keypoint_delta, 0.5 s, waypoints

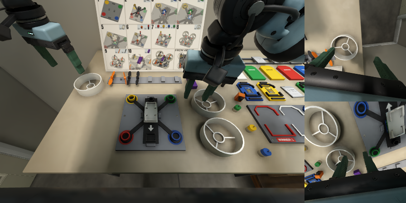R 129 243 215, -2 100 1, -98 -2 18, 43. L -290 216 322, 1 100 0, -94 0 34, 110. Base. Head 0 52. Camera 317, 0 79 62, 100 0 0

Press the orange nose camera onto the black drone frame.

R620498530494500491511501507 L500500500501500501501501500
